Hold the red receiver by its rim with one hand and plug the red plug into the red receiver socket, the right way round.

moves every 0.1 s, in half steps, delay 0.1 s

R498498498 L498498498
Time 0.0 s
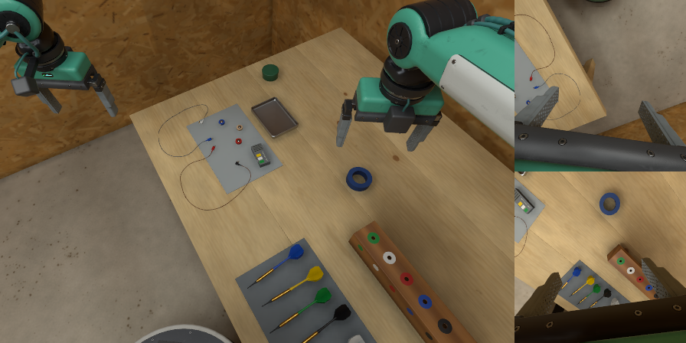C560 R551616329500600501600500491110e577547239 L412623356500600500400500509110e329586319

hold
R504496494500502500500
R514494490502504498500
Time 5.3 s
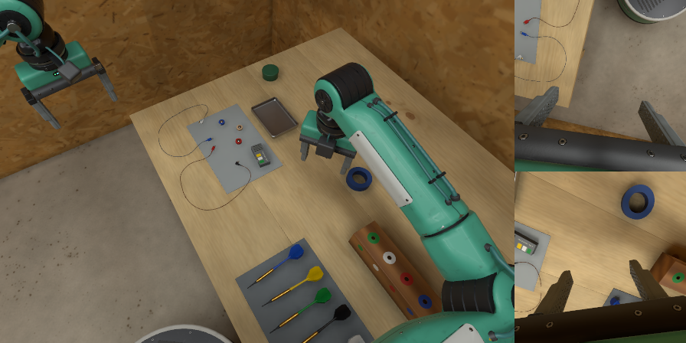C560 R535649341501600501591499459078e580618263 L412623356500600499420499439110e329585319

R412512564504484500487 L498498498500394500500
R412514564504484498500 L498498498500392498500
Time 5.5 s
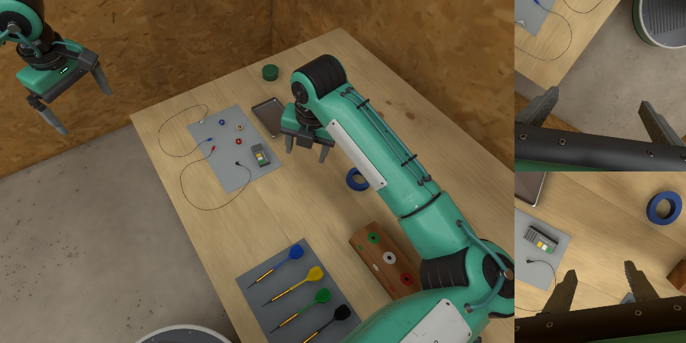C560 R523651350501600502594500466055e575619271 L412623356499600500459499409110e329584319

R412518564504484498485 L498498498500392500500
R412522564504482500500 L498498496500392500500
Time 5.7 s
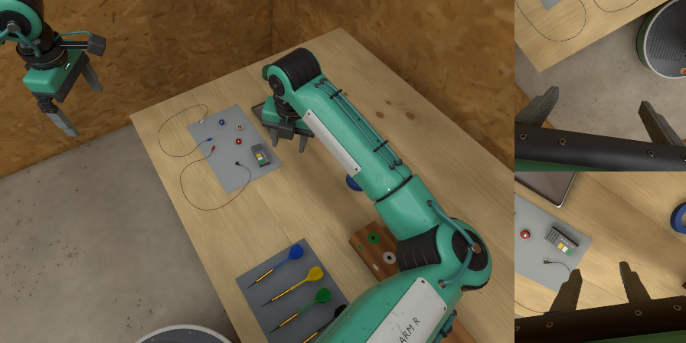C560 R514653357502600503596499472042e568620280 L412623356500600499498499400110e328583319

R414528562504482500500 L502500498502398498487
R418536560506480500500 L520506504506430490500e500500500
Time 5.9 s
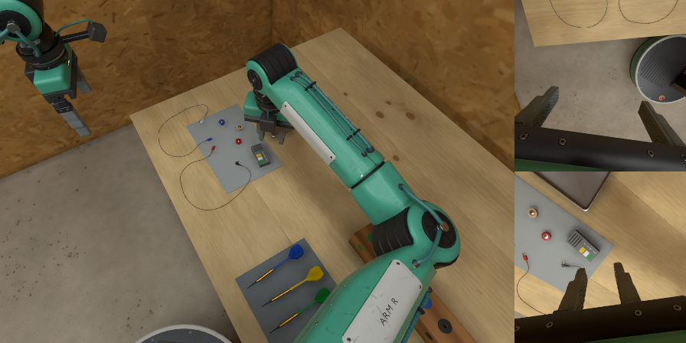C560 R504656364501600504598500478037e561622287 L412623356500600499536499407110e328582318

R422546558506480500500 L540516508510462482476e506508504
R436556548506480500500 L554524512514476480500
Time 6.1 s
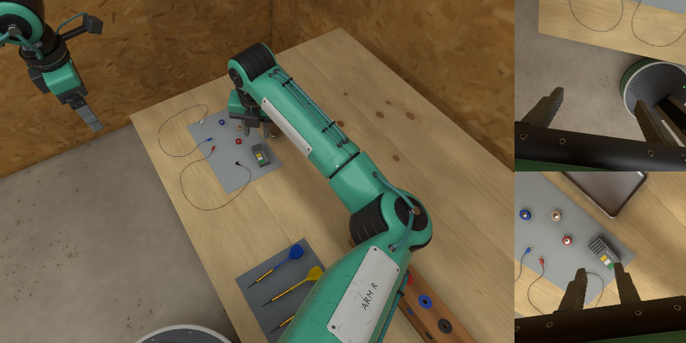C560 R497659369501600506599500484037e553623293 L413624357503600501554500416097e328582318

R448562538504480500500 L558528514518478478486
R466556524504486500500 L560530514520480478500
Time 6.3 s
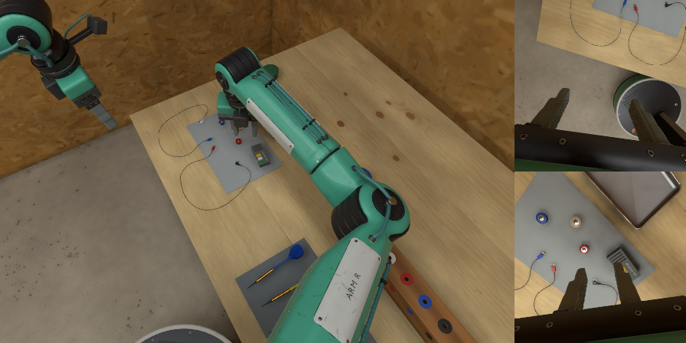C560 R490664375501600507600500491037e546625298 L419626359509599507561500421082e329583319

R482544512 L558532514520480480485
R494524504502498500500 L558536514520478480500
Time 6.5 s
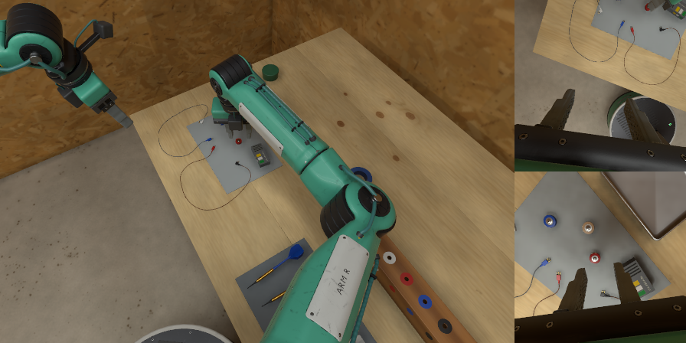C560 R486671378501600508600500497037e542627299 L425630361516598515567500426068e330586320

L558538514520478480486
L554542514522478480500
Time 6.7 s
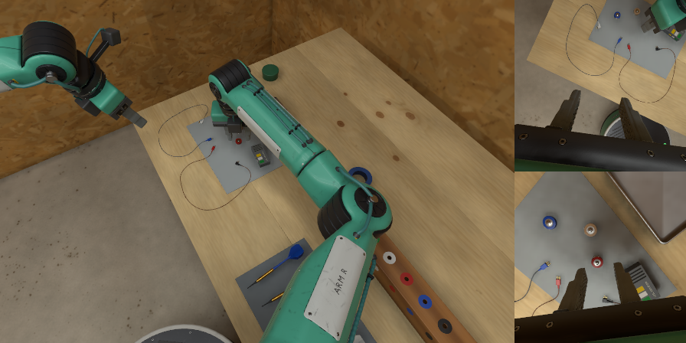C560 R485674378501600509600500498037e541629299 L431634362521595523573500432053e332589321

L550544516524478482486
L548546514524478484500
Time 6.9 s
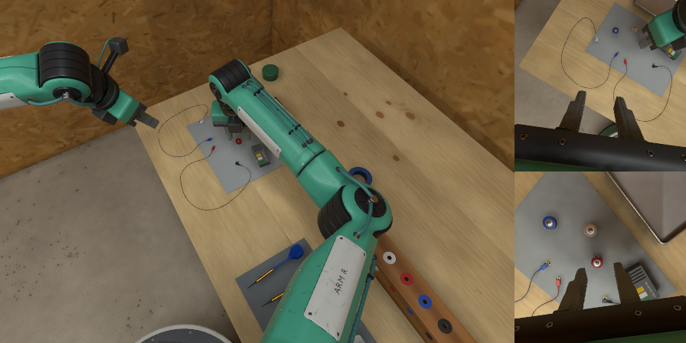C560 R485674379501600509600500498037e541629299 L439640365527590535580500440029e334592322

L546546514524480484500
L542550512524480486500
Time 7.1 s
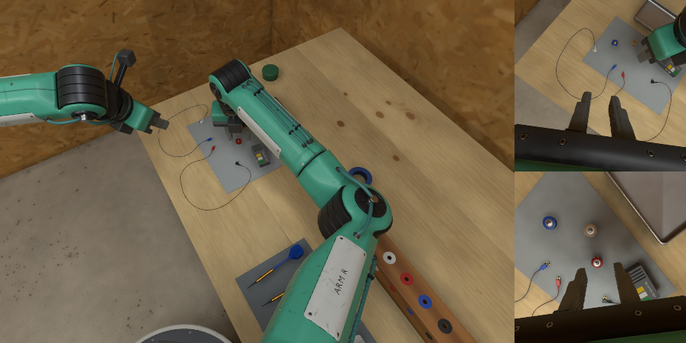C560 R485674379501600509600500498037e541629299 L444645366528585545585500447025e337596323

L536552514524478486500
L532554512526476488500
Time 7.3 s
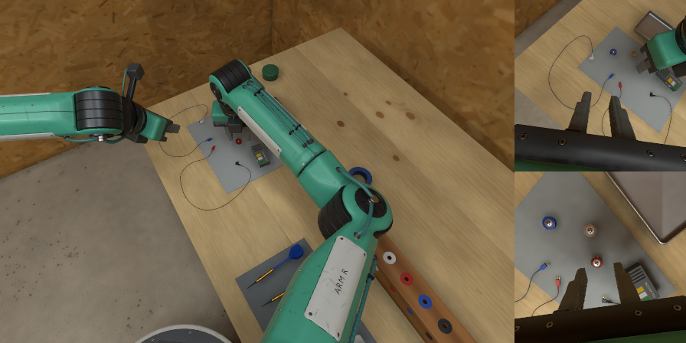C560 R485674379500600509600500498037e541629299 L447649368529581552588500452025e340600324

L528554510526478490500e542552506
Re498494504 L520550508526480490500e538550502
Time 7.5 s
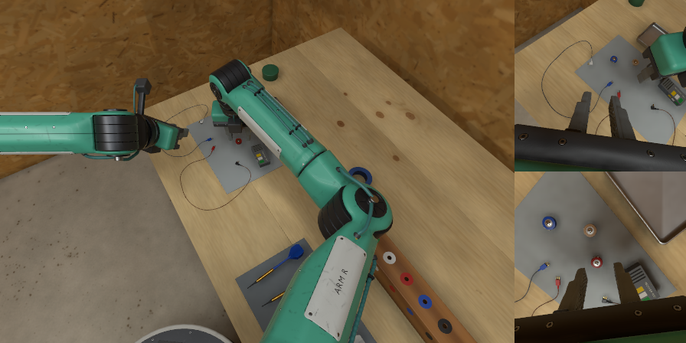C560 R485674379500600509600500498037e541629299 L451655369527574561591500459025e344606325

L514546508522482492500
L510542502514488494500
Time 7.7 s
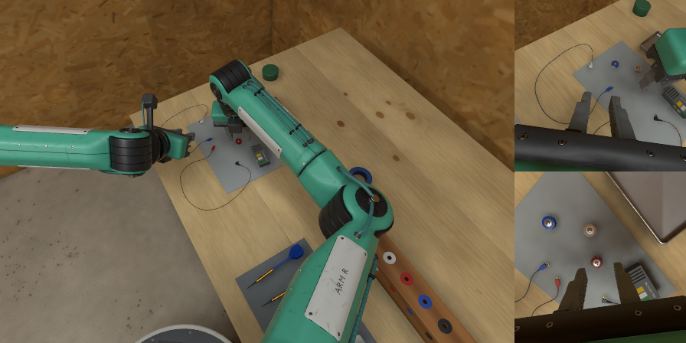C560 R485674378500600509600500498037e541629299 L453661371525567570594500467025e348611325

L506536500508494498500
L502520500
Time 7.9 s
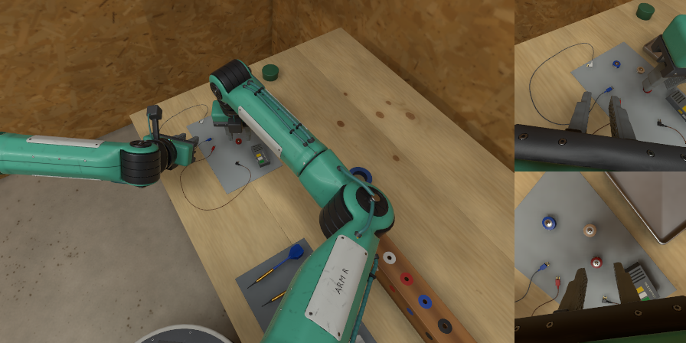C560 R485674379500600509600500498037e542628300 L455667371522562575596500472025e351616325

hold
hold
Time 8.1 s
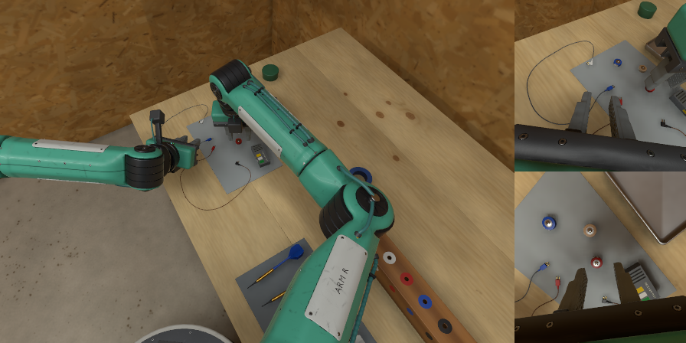C560 R485674379500600509600500498037e542628300 L455668371522562576596500472025e352618325

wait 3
L496496498
hold
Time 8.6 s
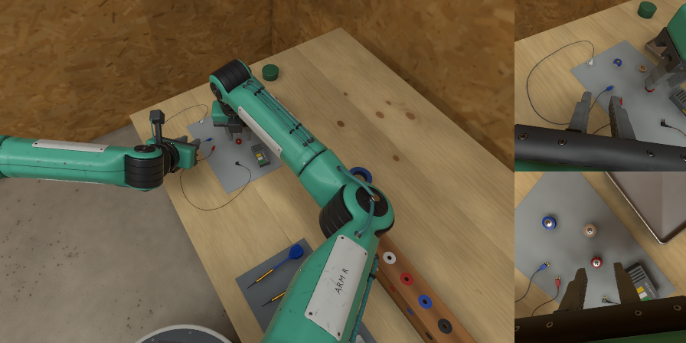C560 R485674379500600509600500498037e542628300 L455668371522562576596500472025e352618325

L498496496
hold
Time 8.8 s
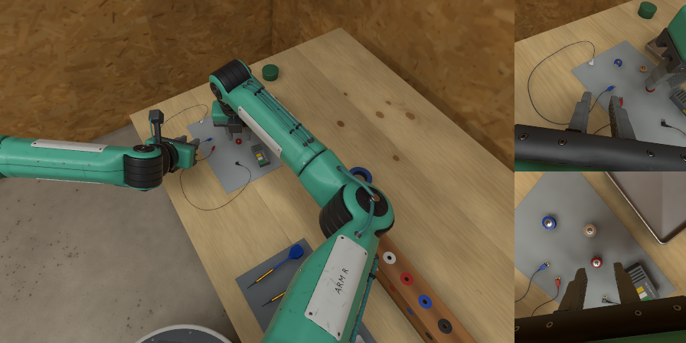C560 R485674379500600509600500498037e542628300 L455668371522562576596500472025e352618325

hold
R496504496500500500494
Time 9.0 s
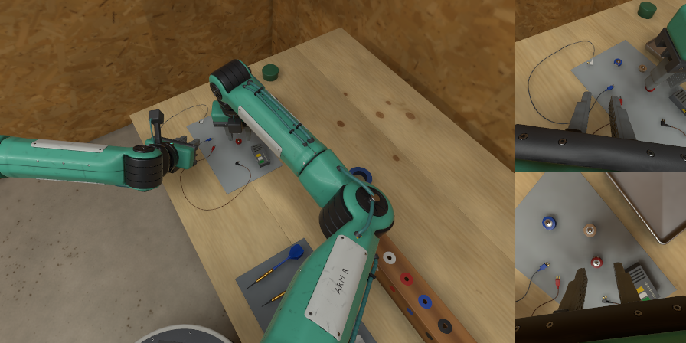C560 R485674379500600509600500498037e542628300 L455668371522562576596500472025e352618325

R494512496500500500490
R494520498
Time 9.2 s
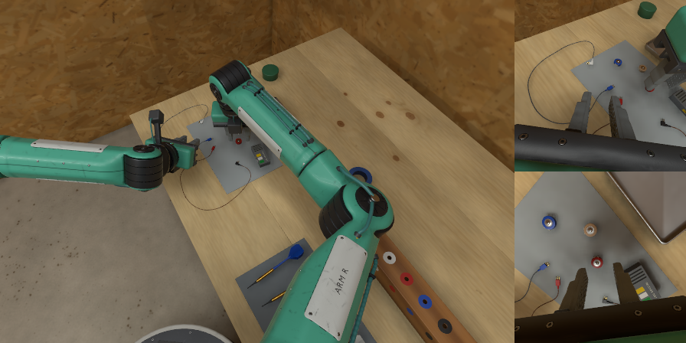C560 R485675378500600509600500498027e542628300 L455668371522562576596500472025e352618325

R496522498
R496520498500502500500
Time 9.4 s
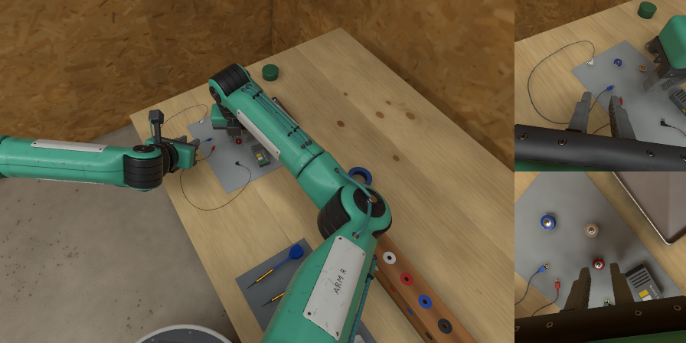C560 R484677378500600509600500498027e541629299 L455668371522562576596500472025e352618325

R498514498
R498508498
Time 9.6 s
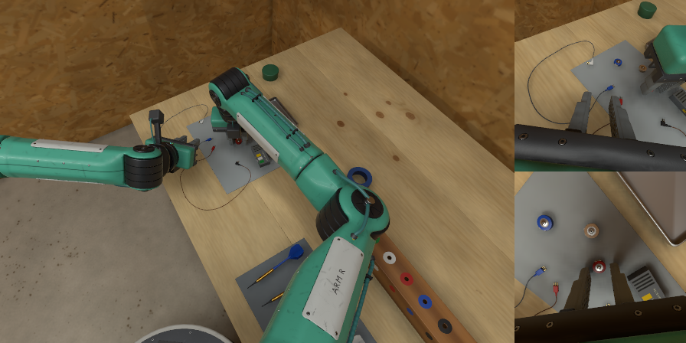C560 R484680378500600509600500497027e540631299 L455668371522562576596500472025e352618325

R500504498
hold
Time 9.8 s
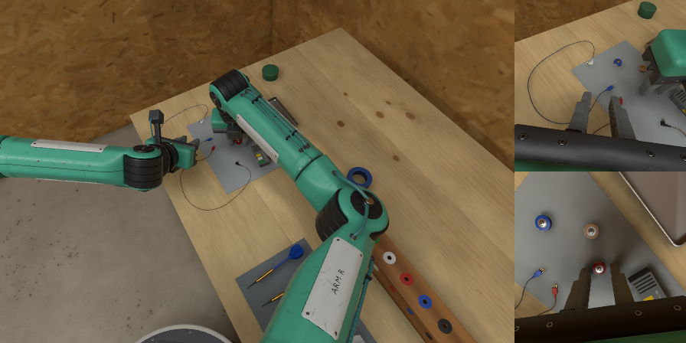C560 R484681378500600509600500497027e540631299 L455668371522562576596500472025e352618325

R500500498
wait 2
R500500498500500500473
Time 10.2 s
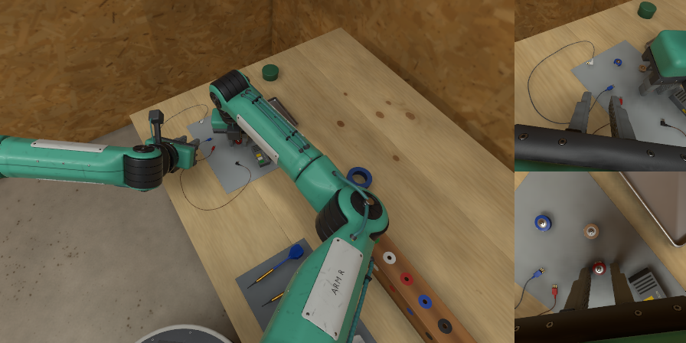C560 R484681378500600509600500497027e540631299 L455668371522562576596500472025e352618325

hold
hold
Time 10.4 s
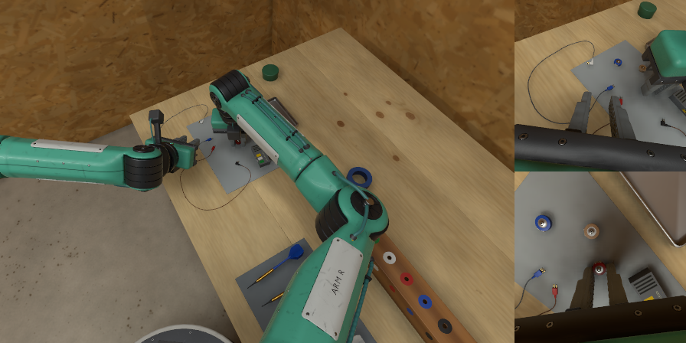C560 R484681378500600509600500497017e540631299 L455668371522562576596500472025e352618325

hold
R500496498
R500490498
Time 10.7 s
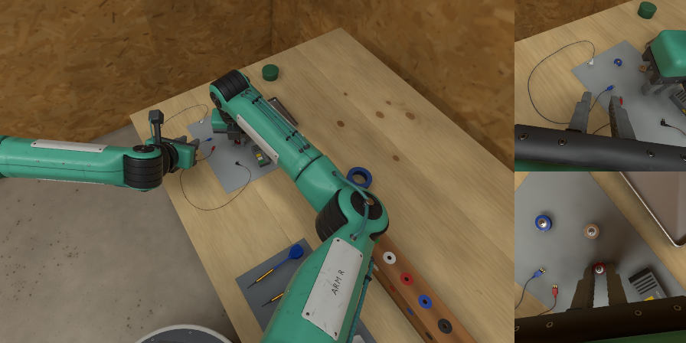C560 R484681378500600509600500497016e540631299 L455668371522562576596500472025e352618325

R500482498
R498472498
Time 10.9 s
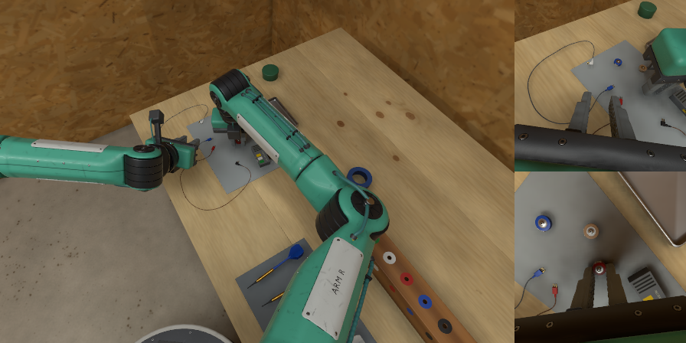C560 R484680378500600509600500497016e540631299 L455668371522562576596500472025e352618325

R498476498500488498500
R498486498500468496500
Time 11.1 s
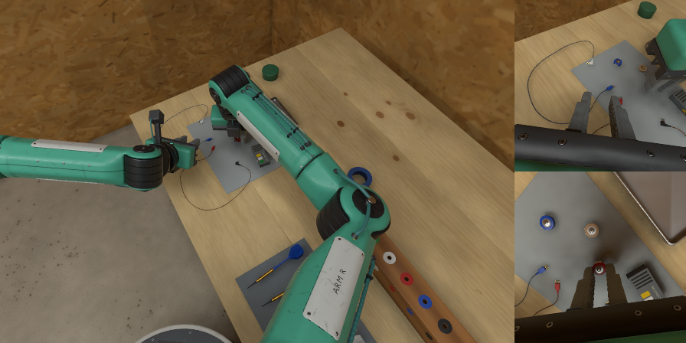C560 R484677378500600509600500498016e541630299 L455668371522562576596500472025e352618325

R498496498500446496500
R500498498500426494500
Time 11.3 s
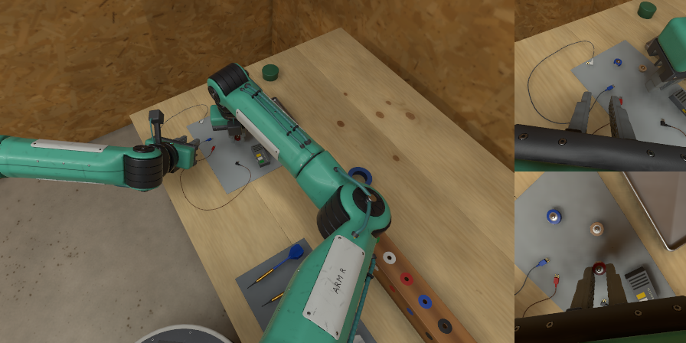C560 R484676378501600509599498513016e541629300 L455668371522562576596500472025e352618325

R500498498500414494500e502480506
R498496498500410494500
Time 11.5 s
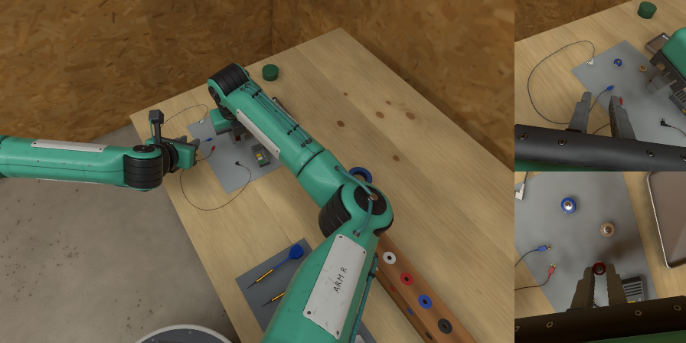C560 R484676378501600509594496534016e541628300 L455668371522562576596500472025e352618325

R500496498500410492500
R498498498500410492500
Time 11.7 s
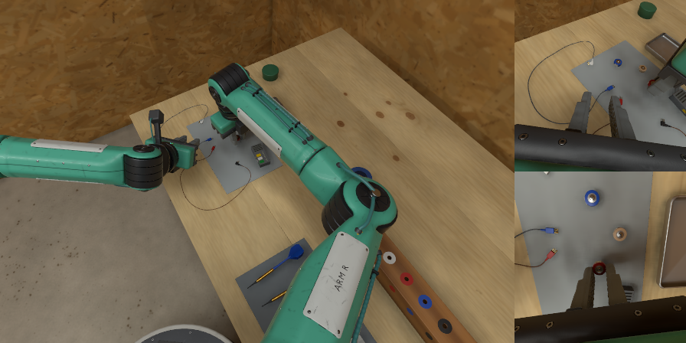C560 R484676378500600509578494563016e542626300 L455668371522562576596500472025e352618325

R498498500500408492500
R500498498498410492500
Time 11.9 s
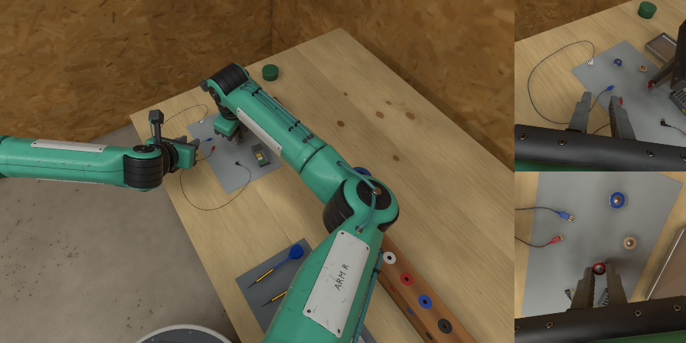C560 R484676378500600509552492585016e542624300 L455668371522562576596500472025e352618325

R500498498498410492500e500482504
R500498498500410492500
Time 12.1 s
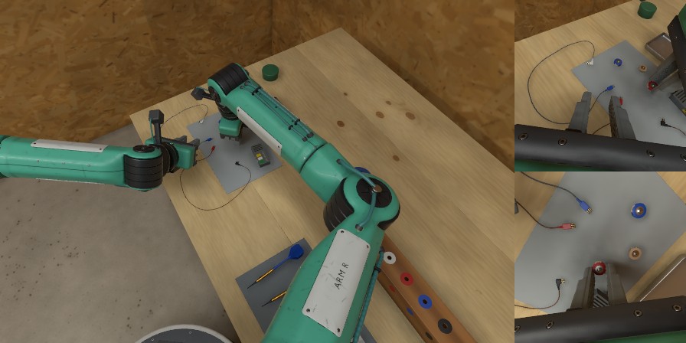C560 R484676378501600509513491599016e542623301 L455668371522562576596500472025e352618325

R496496500500422496500
R490496502496446500500
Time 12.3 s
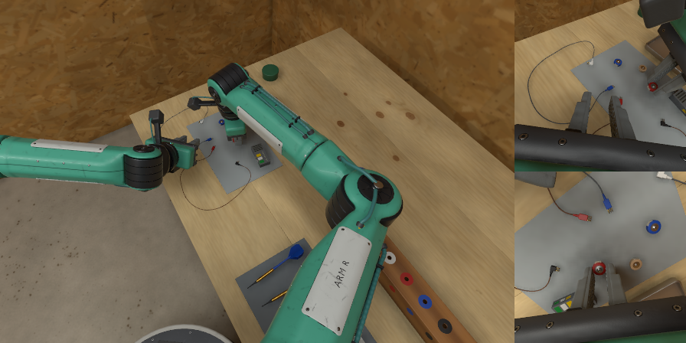C560 R484677378501600509480491598016e543621301 L455668371522562576596500472025e352618325

R486496506494462504500
R484496506494466504500
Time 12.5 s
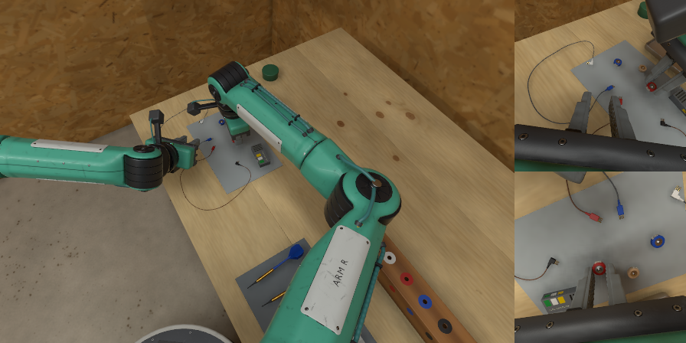C560 R483676379499600507463493593016e542621301 L455668371522562576596500472025e352618325

R486496506494466504500
R486496506494466504500
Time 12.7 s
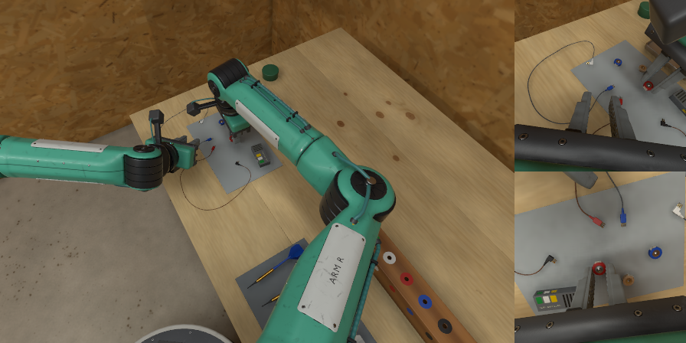C560 R481676380497600504452495587016e540620303 L455668371522562576596500472025e352618325

R486496506494466502500 L508498500
R484496506494466502500 L524502506
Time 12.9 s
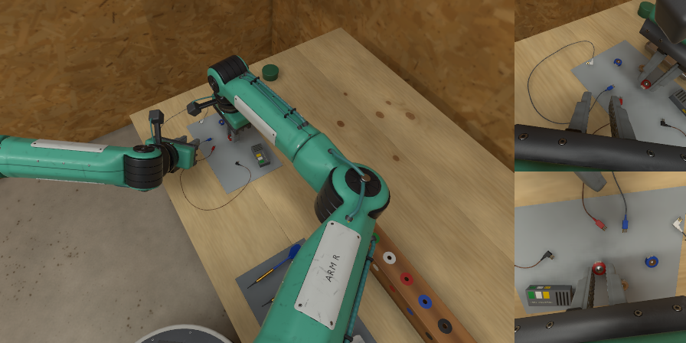C560 R480676381495600502443496582016e538620304 L455668371522562576596500472025e352618325

R486498506494468502500 L540506510
R490498504494472502500 L550512510
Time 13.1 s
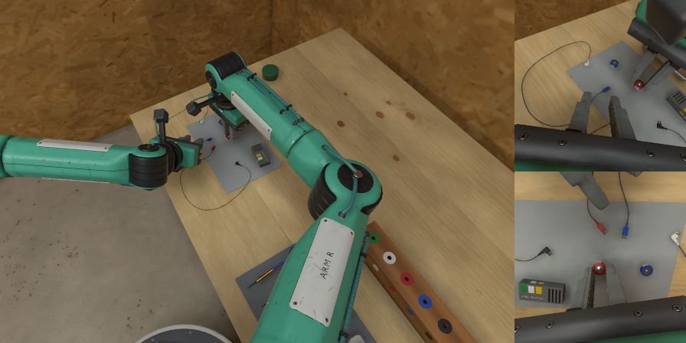C560 R479676381495600499433497574016e536620305 L457668372522562576596500472025e354619325

R492498502494476500500 L544518508e548510502
R492496502496482500500 L530522506
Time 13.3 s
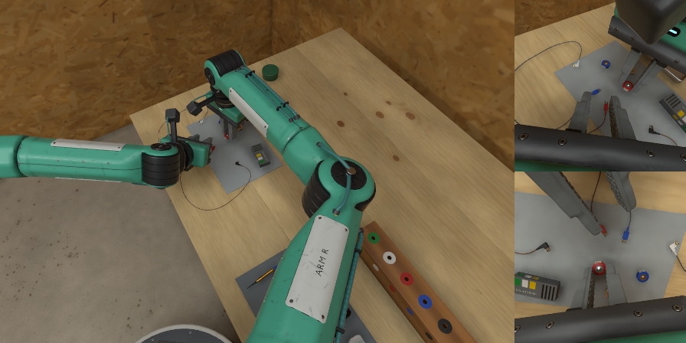C560 R477676382494600495424499565016e533620306 L464670374522562576596500472025e360620325

R494496500498488500500 L514516504
L504508498
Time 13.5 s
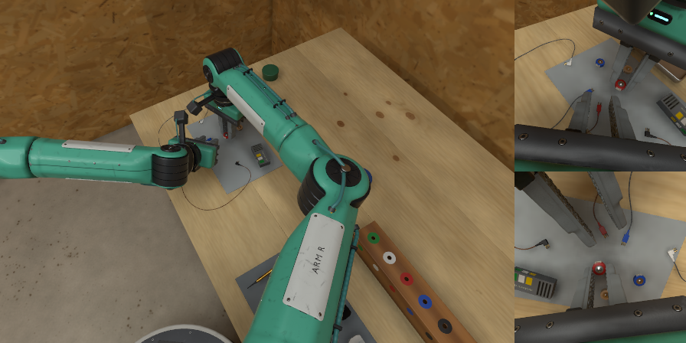C560 R477676383495600494421500561016e531619307 L466672374522562576596500472025e364621325

hold
L498498498
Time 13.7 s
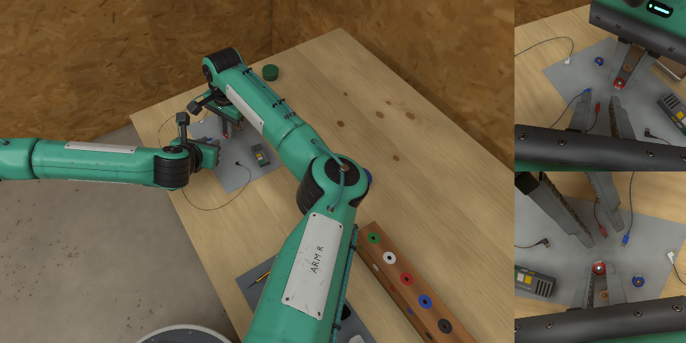C560 R477676383495600493419500559016e531619308 L467674374522562576596500472025e365622325

hold
L498500500500500500494
L500508500
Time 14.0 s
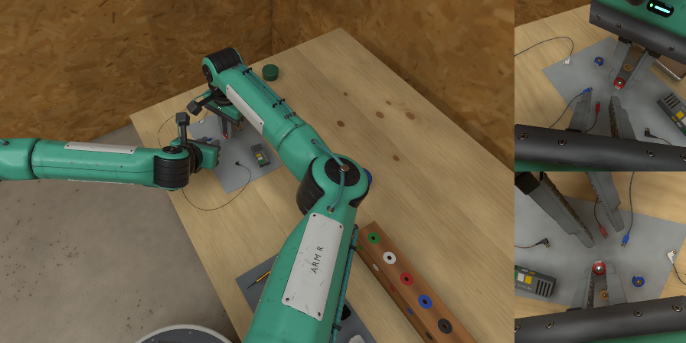C560 R477676383495600493420500559016e531619308 L467674374522562576596500472025e364622325

L500514500500500500492
L500518500
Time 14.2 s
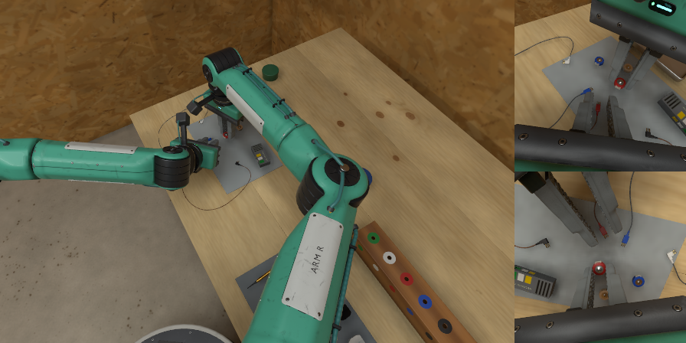C560 R477676383495600493420500559016e531619308 L467674375522562576596500472019e365622325

L500520500
L500518498
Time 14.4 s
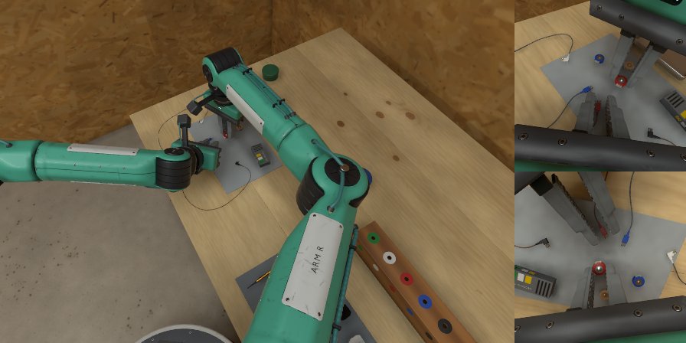C560 R477676383495600493420500559016e531619308 L467677375522562576596500472016e365623325

L500510498
L498506498
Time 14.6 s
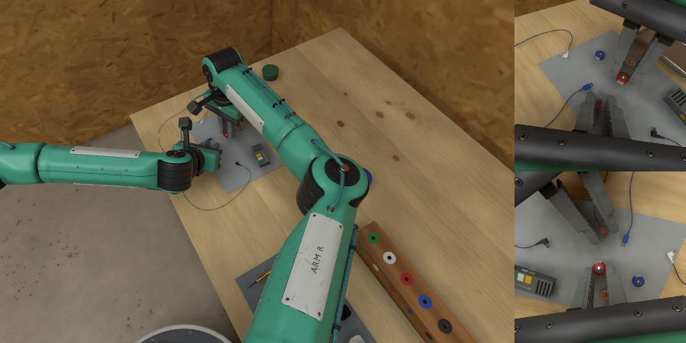C560 R477676383495600493420500559016e531619308 L467679375522562576596500472016e365625324

hold
L498500498
